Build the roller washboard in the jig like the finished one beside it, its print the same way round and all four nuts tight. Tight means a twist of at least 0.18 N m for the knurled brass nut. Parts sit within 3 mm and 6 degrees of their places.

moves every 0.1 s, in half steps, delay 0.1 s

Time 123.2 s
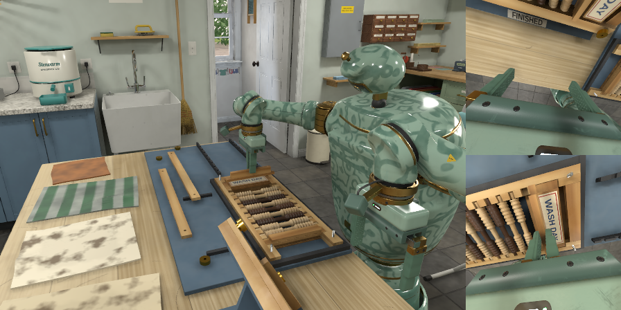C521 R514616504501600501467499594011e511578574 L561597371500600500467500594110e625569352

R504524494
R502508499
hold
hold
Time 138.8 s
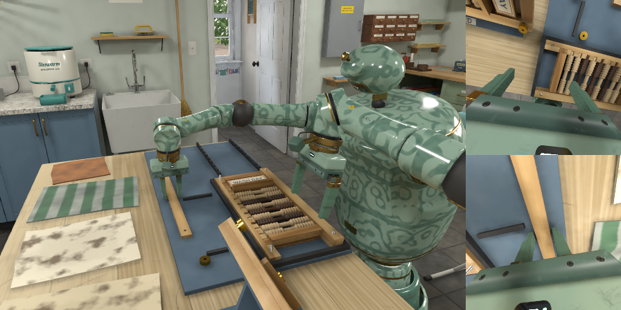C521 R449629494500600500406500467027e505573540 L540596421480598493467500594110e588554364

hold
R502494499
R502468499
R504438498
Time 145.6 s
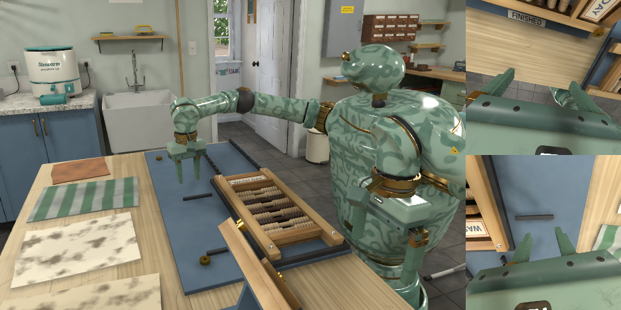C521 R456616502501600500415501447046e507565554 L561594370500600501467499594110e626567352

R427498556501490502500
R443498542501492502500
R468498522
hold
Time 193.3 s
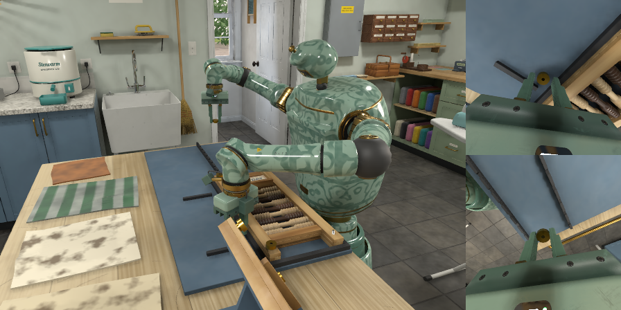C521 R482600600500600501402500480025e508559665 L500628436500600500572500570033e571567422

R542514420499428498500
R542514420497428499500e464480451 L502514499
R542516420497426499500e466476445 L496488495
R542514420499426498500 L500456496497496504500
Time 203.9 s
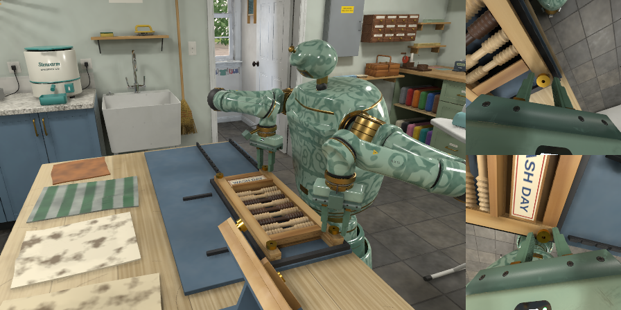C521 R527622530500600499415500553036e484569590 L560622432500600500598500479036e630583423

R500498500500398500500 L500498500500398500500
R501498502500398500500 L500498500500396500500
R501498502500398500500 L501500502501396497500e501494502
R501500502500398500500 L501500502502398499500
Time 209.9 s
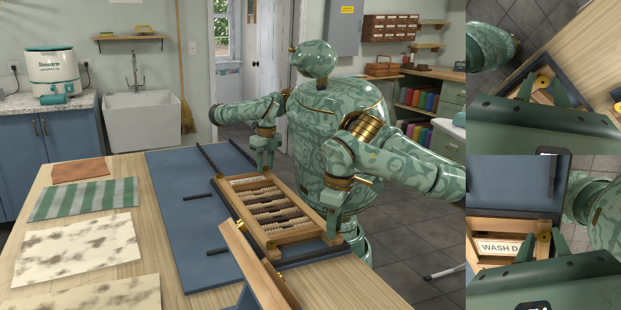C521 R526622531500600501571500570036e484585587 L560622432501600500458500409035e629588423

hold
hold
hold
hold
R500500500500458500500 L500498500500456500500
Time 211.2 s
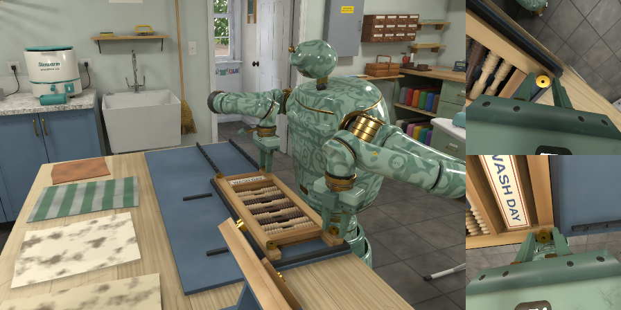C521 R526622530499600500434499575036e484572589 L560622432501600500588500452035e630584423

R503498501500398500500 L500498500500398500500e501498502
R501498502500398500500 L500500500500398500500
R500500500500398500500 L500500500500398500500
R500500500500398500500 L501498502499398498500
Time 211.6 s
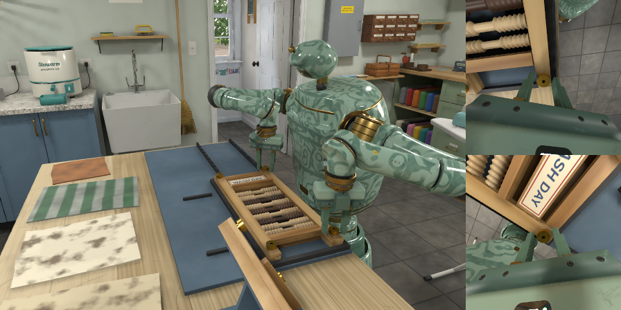C521 R526622530500600500401500517036e484566590 L560622432500600500598500518035e631583423

R501498502500398500500 L501498502499398498500e502496499
R501498502500398500500 L501500502500398500500
R500498500500398500500 L500500500500396500500
R500498500500398500500 L502498499502396499500e502496499
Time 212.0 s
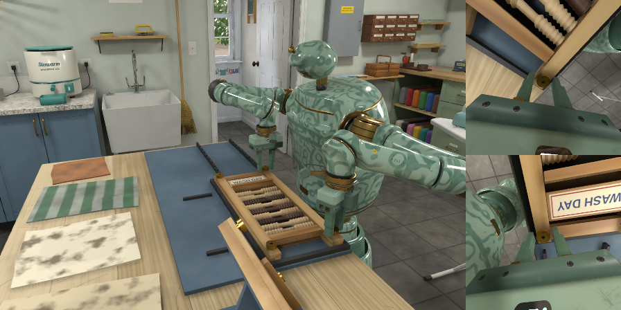C521 R526622530500600500418500443036e485561590 L560622432500600500557500582035e631581423

R501500502500396500500 L500498500500398500500
R501500502500396500500 L500500500500398500500
R502498499500398500500 L501500502500398500500e502496499
R500498500500398500500e503490501 L503498501500398500500
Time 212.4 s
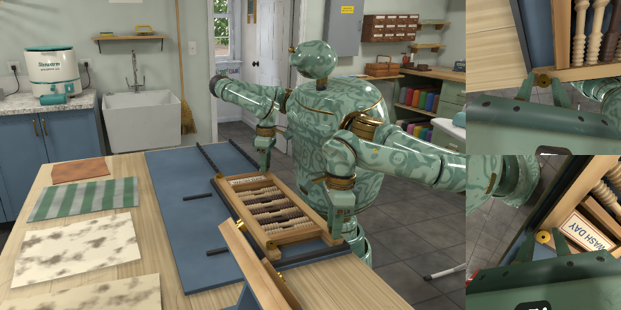C521 R526622531500600500483500402036e487556590 L560622432500600500483500598035e631580423

R501500502500398500500 L502498499500398500500
R501500502500398500500 L500500500502396499500
R500498500500396500500 L500500500500396500500e500498500
R500498500500398500500 L501498502500398500500
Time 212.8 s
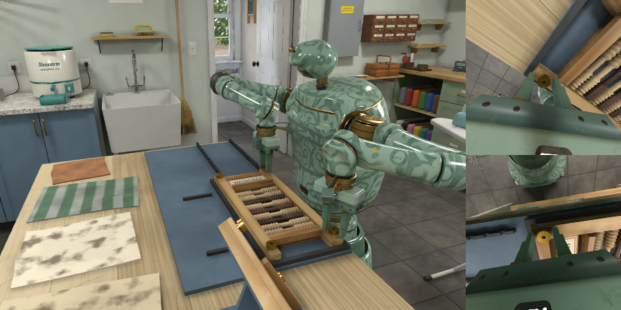C521 R526622531500600501557500418036e487554590 L560622432500600500418500557035e632579423

R501500502500398500500 L501498502500398500500
R501500502498398501500 L501498502500398500500
R503500501500404500500 L501500502500406500500e499502498
R500498500500440500500 L500500500500442500500
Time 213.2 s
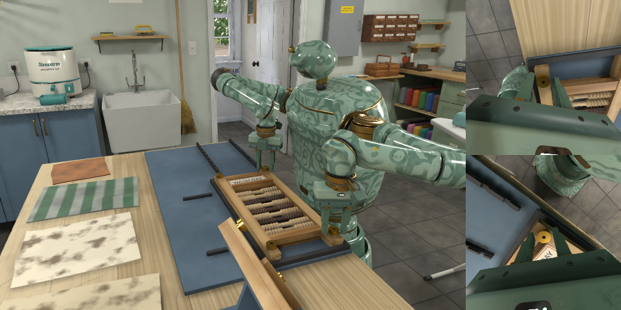C521 R527622531500600501599500489036e489551590 L560622432500600499403500476035e632578423

R499498498500486500464 L500498500500486500464
R500500500500542500500 L501500502500540500500
R501500502500584500500 L500500500500582500500
R500500500500600500500 L500500500500600500500
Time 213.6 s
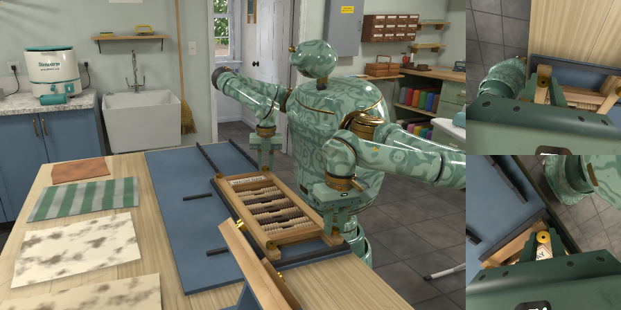C521 R526622530500600501594500467024e488552590 L560622432500600499400500499024e631578423

R500500500500602500500 L501500502500604500500
R500500500500604500500 L501500502500604500500e499508498
R501500502500604500500 L501500502501602502500
R500500500500602500500 L501500502501602502500
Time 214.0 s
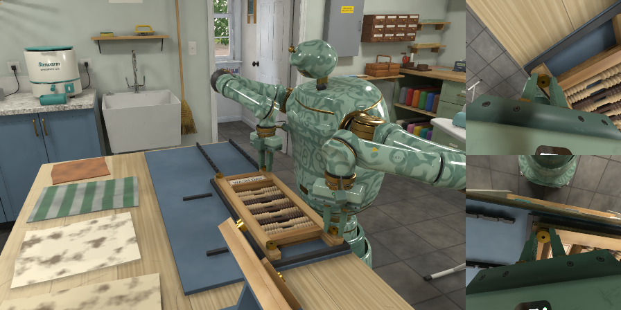C521 R526622530500600500543500410024e487554590 L560622432500600500428500570024e631580423

R500500500500602500500 L503498501500602500500
R500500500499602498500e494522501 L502498499500602500500e498510496
R500500500499602498500 L502498499500602500500
R500500500500604500500 L502498499500604500500
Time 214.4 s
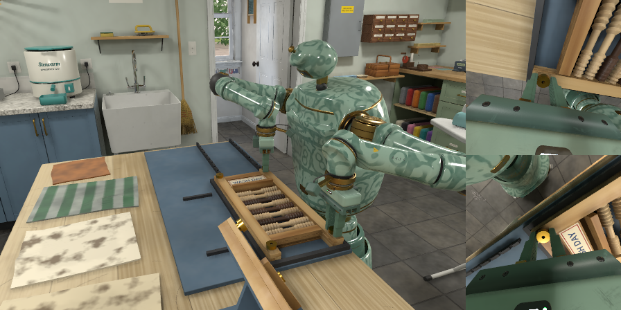C521 R526622530501600500468500405024e486558591 L560622432500600500498500600024e631581423

R500500500500604500500 L502498499500602500500
R500500500500602500500e496510502 L502498499500602500500e497510499
R500500500500602500500e495526498 L502498499500602500500
R500500500501602497500 L502498499501604502500
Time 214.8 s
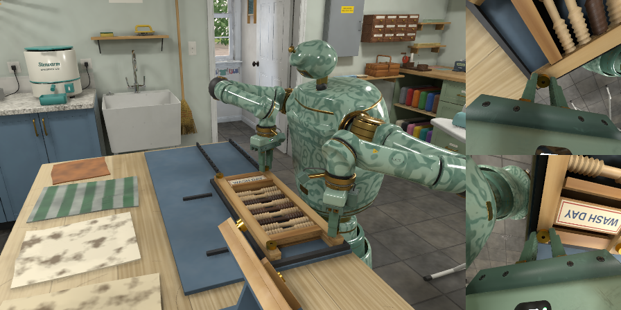C521 R526622530500600499410500456024e485562590 L560622432500600501569499572024e631582423

R500500500499602498500 L502498499500602500500
R500498500500602500500 L501498497498602501500
R500498500500596500500 L501498497498596501500e498508501
R500498500500560500500 L501498497498560501500
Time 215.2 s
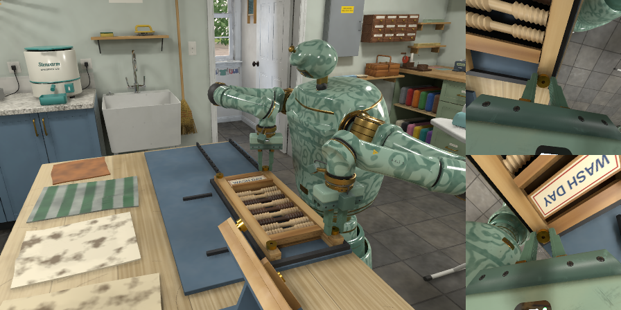C521 R526622530500600499404500530024e484568590 L560622432500600501600500505024e630583423

R500498500500520500500
hold
R500498500500500500500 L500498500500500500500
hold
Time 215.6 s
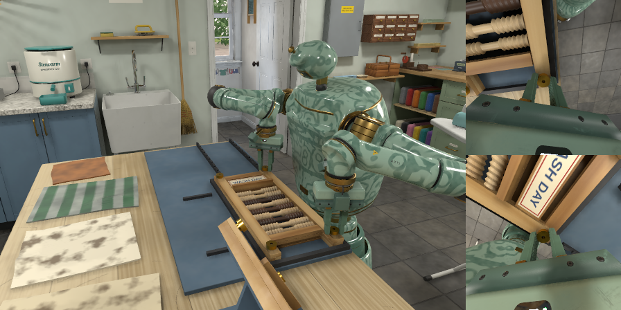C521 R526622530500600500408500538024e484568590 L560622432500600500600500496023e630583423

R500498500500506500500 L500498500500506500500
R500498500500542500500 L500498500500542500500
R500498500500582500500 L500498500500582500500
R500498500500600500500 L500498500500600500500e498508501
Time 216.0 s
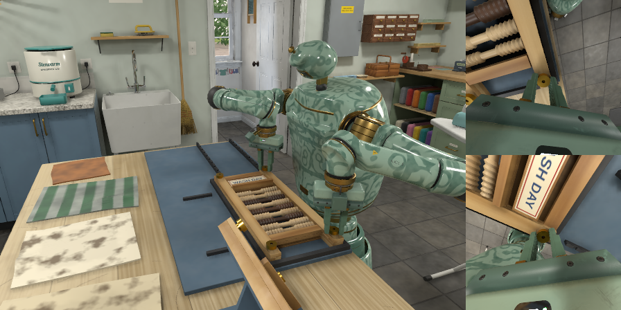C521 R526622530500600500431500573024e484570589 L560622432501600500590499456023e630583423

R500498500500602500500 L502498499501602502500
R500498500500602500500 L502498499501602502500
R500498500500602500500 L502498499500602500500e498508501
R500498500500602500500 L502498499500604500500
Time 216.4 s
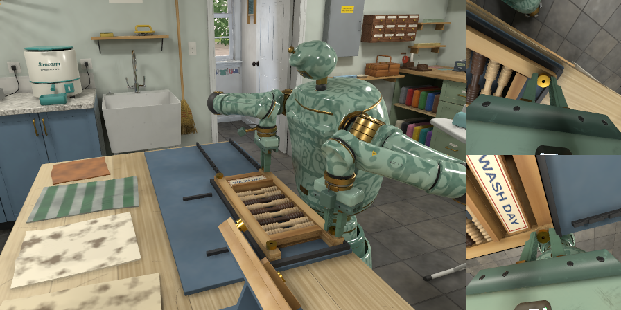C521 R526622531499600500492500600023e484576588 L560622432501600500542500409023e630585423

R500498500500602500500e502536495 L502498499501602502500
R500498500500604500500 L502498499501602502500e501512502
R500498500497604499500 L502498499500602500500
R500498500497602499500 L502498499500602500500
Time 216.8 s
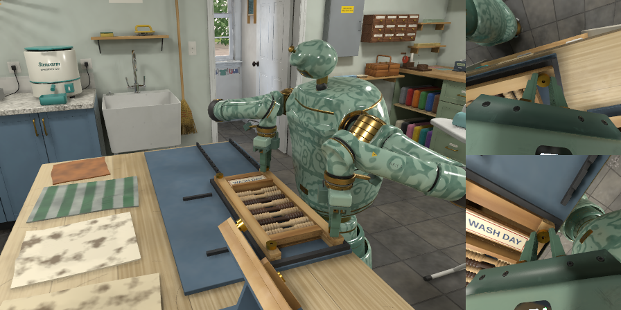C521 R526622531499600501565500576023e484584587 L560622432501600500466500406023e629587423

R500498500500594500500 L502498499498596501500e498512501
R500498500500560500500 L501498497500560500500
R499498498500514500513 L501498497500514500513
R499498498500460500500 L501498497500460500500
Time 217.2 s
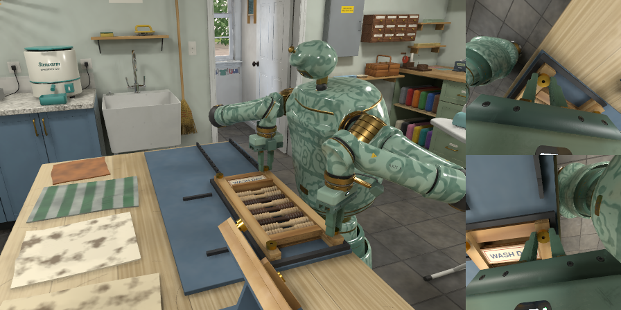C521 R526622531500600501591500541036e485587586 L560622432500600500428500430023e629588423

R502498499500416500500 L501496497500416500500
R501498502500400500500 L503498501500398500500e503492501
R501500502500398500500 L501500502499398498500
R501500502500396500500 L501500502499398498500
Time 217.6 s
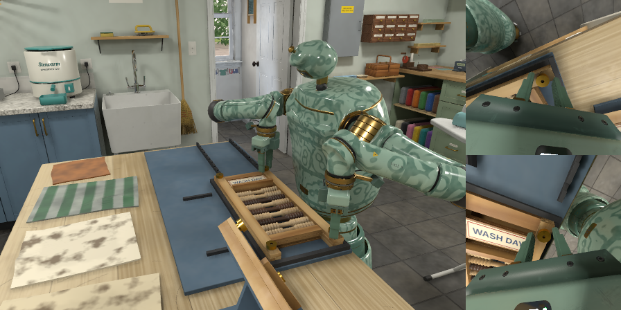C521 R526622530499600501544500590036e484581587 L560622432501600500490500401036e629586423

R501498502500398500500 L501500502500398500500e503496501
R502498499498398501500 L501498502500398500500
R502498499498398501500 L500498500500396500500
R501498502500398500500 L500500500500398500500
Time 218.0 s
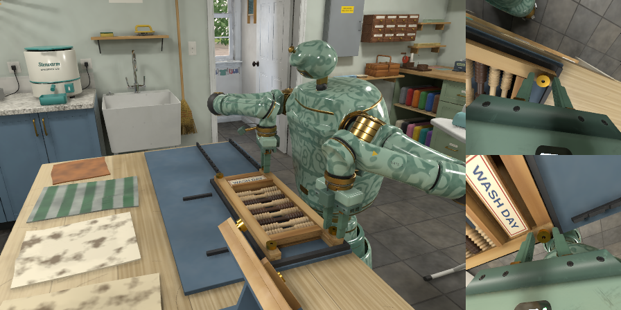C521 R526622530499600499468500595036e484574589 L560622432500600500563500422036e630584423

R501500502500398500500e502482504 L501498502500398500500e501498502
R500500500500398500500 L501498502499398498500
R500500500500398500500 L500498500499398498500
R501498502500398500500 L500500500500396500500
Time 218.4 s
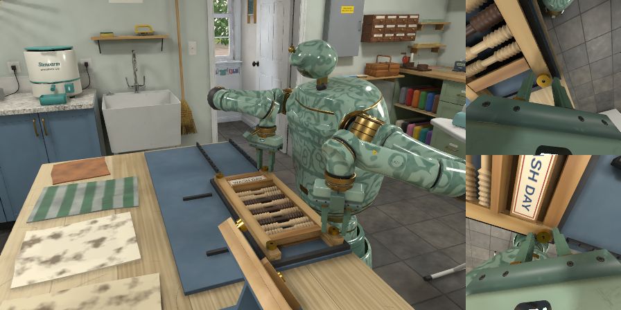C521 R526622530500600500407500536036e484569590 L560622432500600500600500499036e630583423

R501498502500398500500 L503500501500398500500e504498503
R503498501498396501500 L503498501500398500500
R500498500498398501500 L500498500500398500500
R500498500500398500500 L500500500500396500500e502496499
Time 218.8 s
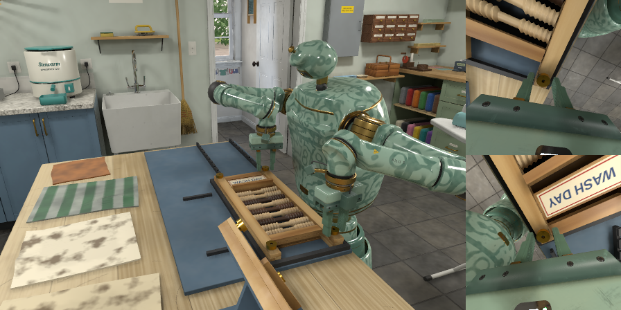C521 R526622530500600499405500469036e485563590 L560622432500600500578500562036e631582423

R501500502500398500500 L500500500502398499500
R501500502500396500500 L500498500502398499500
R500498500500398500500 L501498502499398498500e499496498
R502498499500398500500 L501500502499398498500
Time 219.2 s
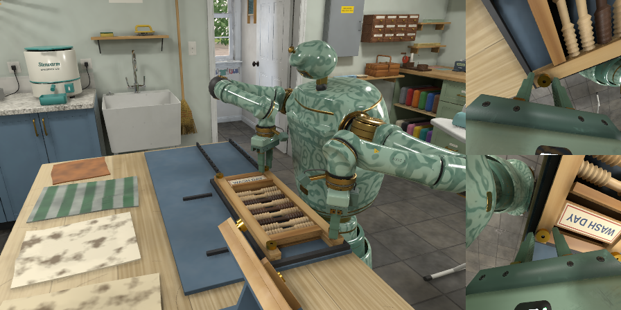C521 R526622530501600500455500411036e486559591 L560622432500600500512500599036e631581423

R503500501498398501500 L500498500500398500500
R501500502498398501500 L500498500500396500500
R501498502501398502500 L501500502500398500500e504500498
R500498500501398502500 L501500502500398500500
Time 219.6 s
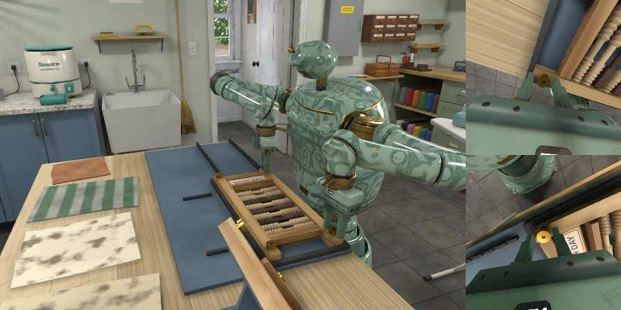C521 R526622531500600500530500405036e487555590 L560622432500600500439500579036e631580423

R500498500500396500500 L502498499500396500500
R500500500500396500500 L503500501500398500500
R498500501500398500500 L501498502500398500500e500498500
R501498502500398500500 L500498500500398500500
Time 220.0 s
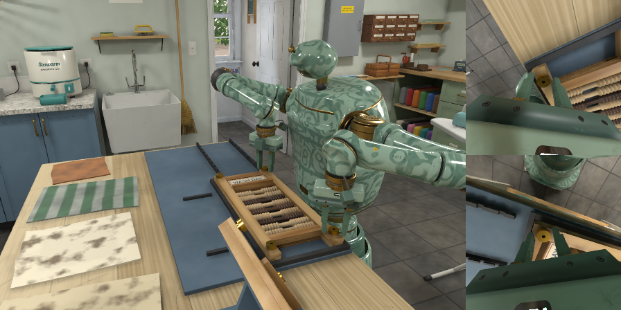C521 R526622530500600501589500454036e488551590 L561622432500600499401500513036e632578423

R501498502500404500500 L500498500500404500500
R500498500500442500500 L501500502500440500500
R502500499500480500500
hold
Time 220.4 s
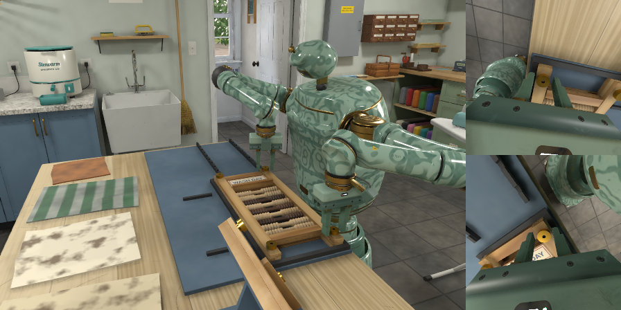C521 R526622530500600501600500499036e489550590 L560622432500600499406500467036e632577423

hold
R501498502500542500464 L500498500500542500464
R501498502500584500500e493516503 L502498499500584500500e499510498
R501500502500598500500 L500498500500600500500
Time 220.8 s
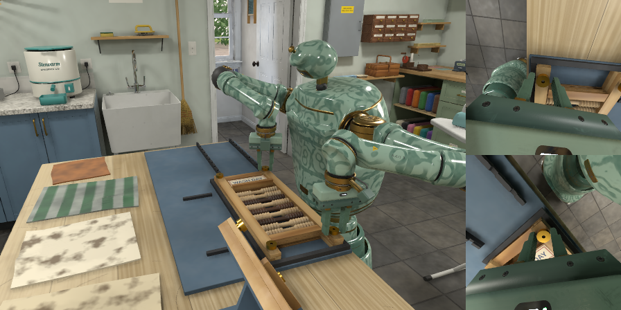C521 R527622531500600501595500468024e488551590 L560622432500600499400500498023e632578423

R500500500500600500500 L501498502500602500500
R500500500500600500500 L501498502500600500500
R500500500500600500500 L501498502501600502500
R500500500500600500500 L503498501501602502500e500510500
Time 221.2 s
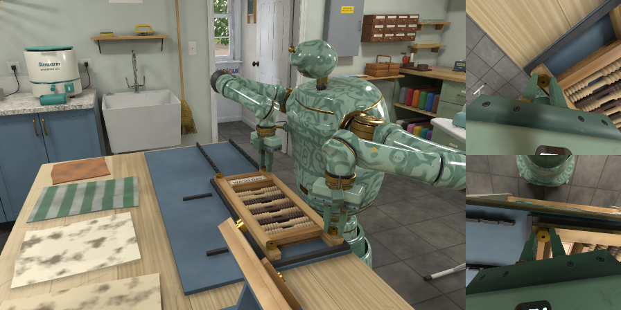C521 R526622530500600501538500408023e487554590 L560622432500600500433500575023e631579423

R501498502500600500500 L503498501500600500500
R501498502499600498500 L502498499500600500500
R501498502499600498500 L502498499500600500500
R500498500500600500500 L502498499501600502500e499508498
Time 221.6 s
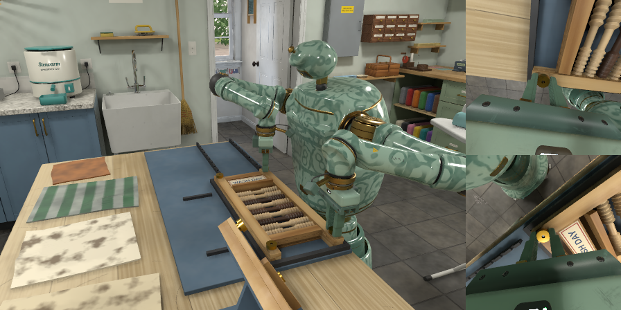C521 R526622531501600500464500407023e486558590 L560622432500600500503500600023e631580423

R500498500500600500500 L502498499501600502500
R500498500500600500500 L502498499500602500500
R500498500500598500500 L502498499500602500500
R500498500500600500500e498508501 L501498497500600500500e497510499
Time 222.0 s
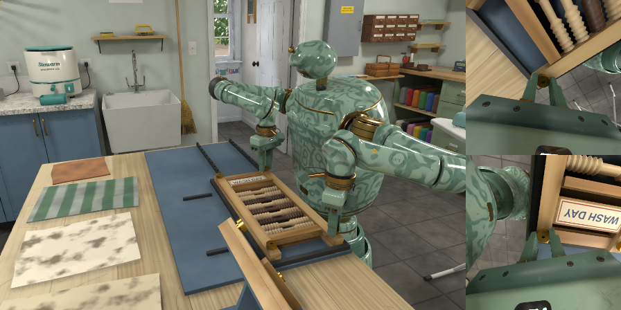C521 R526622531500600500414500449023e485561590 L560622432500600501565500576023e631581423

R500498500500600500500e494526501 L503498496500600500500
R500498500500600500500 L501498497499600503500
R500500500500598500500 L501498497498598501500
R500498500499600498500 L501498497498592501500
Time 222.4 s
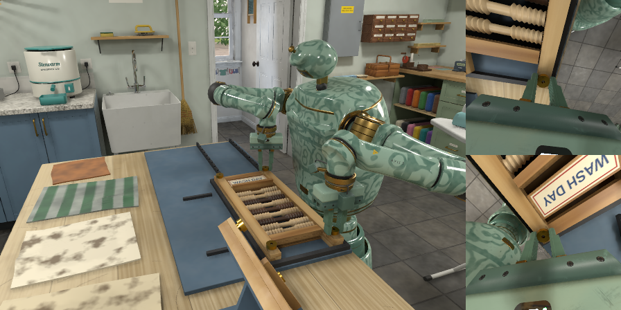C521 R526622531499600500402500521023e484566590 L560622432500600501599500511023e630583423

R500498500499598498500 L500498496498584501500
R500498500499590498500 L500498496498580501500e499512503
R500498500500584500500 L500498496499578503500
R500498500500580500500 L500498496499578503500
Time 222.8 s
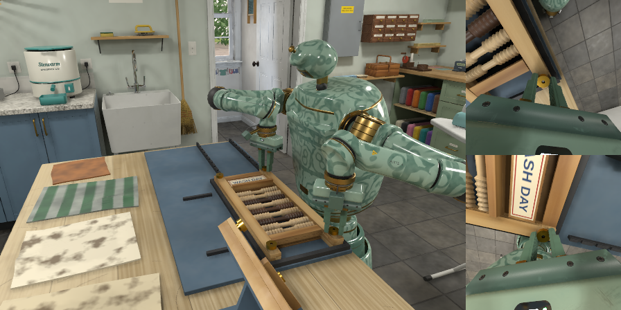C521 R527622531499600500445500584023e484571589 L561622432501600501583500444023e630584423

R498498501499578498500 L501498497499578503500
R498498501499578498500 L501498497499578503500
R498498501500578500500 L499498498498580501500e500508500
R498498501500578500500 L499498498498578501500
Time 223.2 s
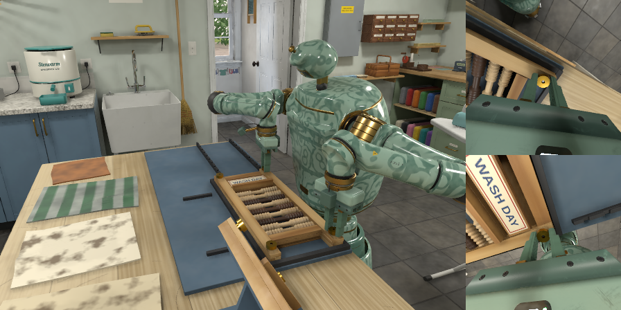C521 R527622530499600500494500600023e484575588 L561622432501600500544500410023e630585423

R498498501500578500500 L499498498498578501500
R498498501500578500500e502528495 L499498498500580500500
R498498501500580500500 L499498498500580500500e500512500
R498498501500580500500 L499498498499580503500
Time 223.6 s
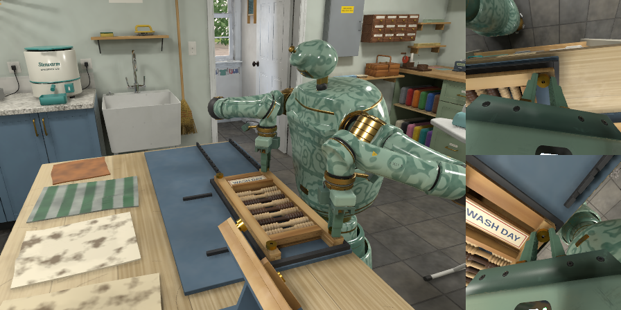C521 R527622530499600500557500582023e484581587 L561622432501600500479500402023e629586423

R500500500500480500500 L500500500500480500500
hold
hold
hold
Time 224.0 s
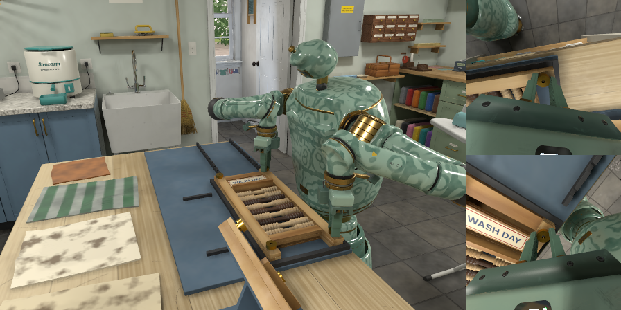C521 R526622531499600500545500590023e484580588 L561622432501600500494500400023e629586423

hold
L500498500500510500500
L500498500500522500500
L500498500500530500500
L502498499500530500500
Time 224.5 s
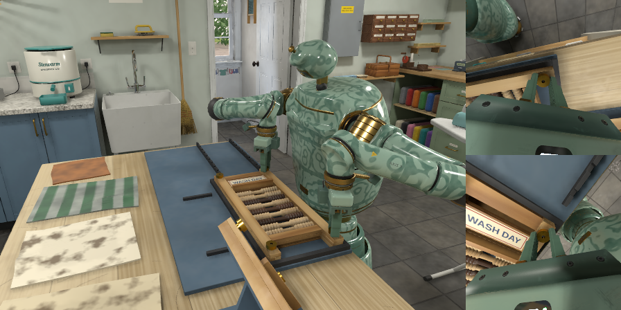C521 R526622531499600500544500590023e484580588 L560622432501600500485500401023e629586423

L502498499500520500500
hold
hold
R500498500500530500500 L500498500500504500512
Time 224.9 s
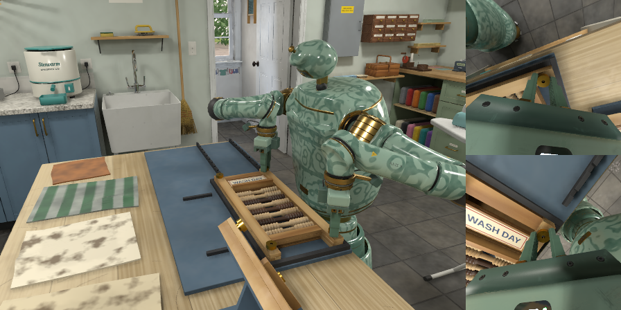C521 R526622531499600500544500590023e484580588 L561622432501600500475500403023e629586423

R500498500500564500500 L500496500
R500498500500580500500 L500482500500504500500
R500500500500480500500 L501500502500500500500
hold
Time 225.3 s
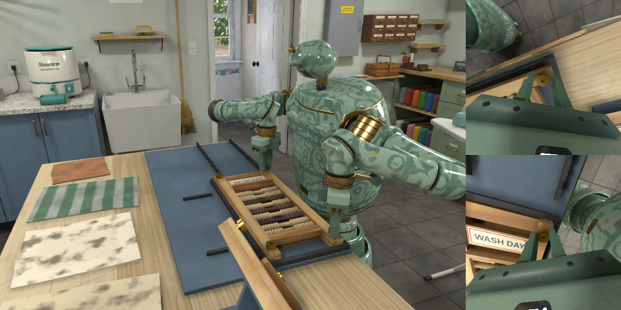C521 R526622531500600501572500570024e484582587 L560620432501600500474500404035e629585423

hold
hold
hold
R500498500500510500500
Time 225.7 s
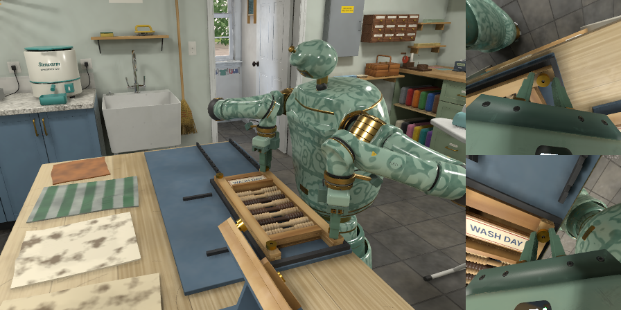C521 R526622531499600501557500582023e484581587 L560622432501600500474500403035e629586423

R500498500500522500500
R500498500500530500500
R500498500500530500500
R500498500500520500500
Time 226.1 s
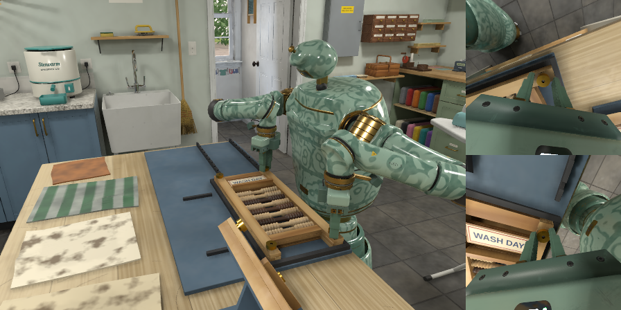C521 R526622531500600501569499572024e484582587 L560622432501600500474500403035e629586423

hold
R500498500498506501500
hold
hold
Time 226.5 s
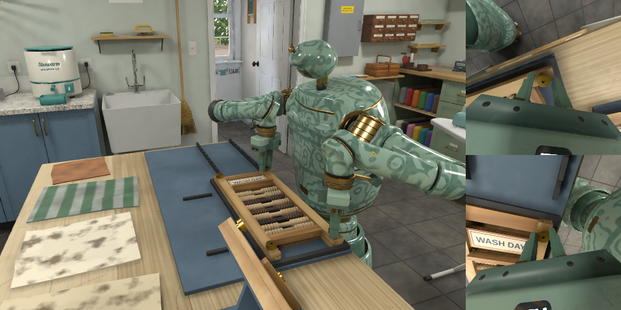C521 R526622531500600501571500570024e484583587 L560622432501600500474500403035e629586423

R500498500500504500511 L500474500
R500494500 L494446496
R500472500 L472434491
R493448499 L448434483500500500540
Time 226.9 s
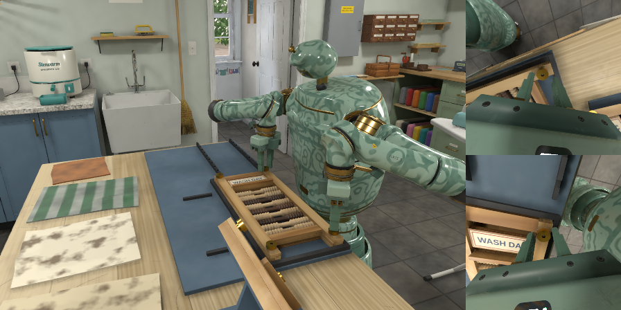C521 R526618530500600501572500569035e484581587 L556611430501600500474500403035e625581421

R469436490 L433438479500500500540
R446434484501500502540 L429442476500500500540
R433438479501500502540 L438452481500500500515
R429444476500500500516 L456466486
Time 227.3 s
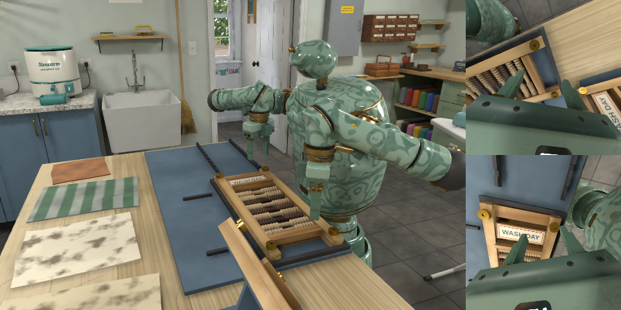C521 R516606527499600501572500569075e484569589 L543600426501600501474501403077e610571417

R440454480 L477482493
R456466486
R477480493 L502498499
hold
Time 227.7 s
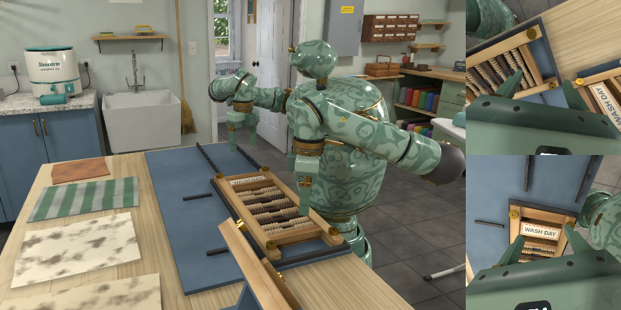C521 R506598523500600501572499569080e485562590 L540598425501600500474501403080e607569417

hold
hold
hold
hold
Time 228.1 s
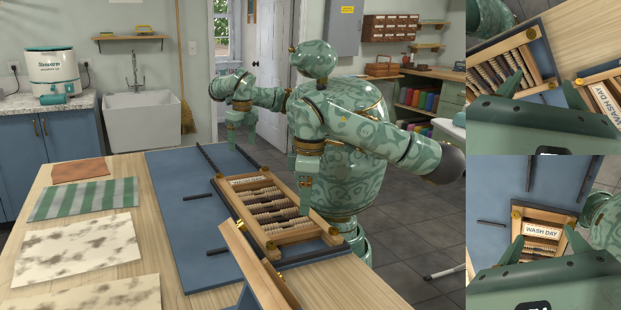C521 R506598524500600501572500569080e485562590 L540598425501600500474501403080e607569417

hold
hold
hold
hold
